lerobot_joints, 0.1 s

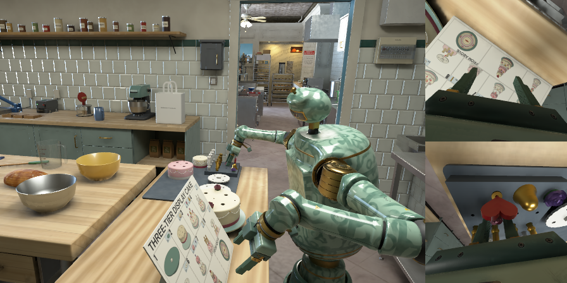R joints 138 110 -122 98 110 -86 10, 393 -608 48, 39 4 -92, -10 100 0, 27. L joints 108 108 -91 132 115 -70 49, 400 401 134, 51 -28 -81, -3 94 -34, 80. Torso joints 257. Base. Camera 473 1105 637, 1 -97 -26, -100 -1 1
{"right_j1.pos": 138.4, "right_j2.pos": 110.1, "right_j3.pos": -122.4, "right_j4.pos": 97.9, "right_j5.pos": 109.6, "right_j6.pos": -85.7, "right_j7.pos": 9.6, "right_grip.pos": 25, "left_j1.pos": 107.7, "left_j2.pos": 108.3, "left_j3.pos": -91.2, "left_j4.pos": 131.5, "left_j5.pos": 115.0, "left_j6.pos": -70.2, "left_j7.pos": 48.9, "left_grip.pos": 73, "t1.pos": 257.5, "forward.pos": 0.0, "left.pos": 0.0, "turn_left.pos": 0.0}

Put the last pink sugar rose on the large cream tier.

{"right_j1.pos": 138.2, "right_j2.pos": 110.0, "right_j3.pos": -122.0, "right_j4.pos": 97.9, "right_j5.pos": 109.9, "right_j6.pos": -86.1, "right_j7.pos": 9.8, "right_grip.pos": 1, "left_j1.pos": 107.7, "left_j2.pos": 108.3, "left_j3.pos": -91.2, "left_j4.pos": 131.6, "left_j5.pos": 115.0, "left_j6.pos": -70.2, "left_j7.pos": 48.9, "left_grip.pos": 73, "t1.pos": 257.5, "forward.pos": 0.0, "left.pos": 0.1, "turn_left.pos": 0.0}
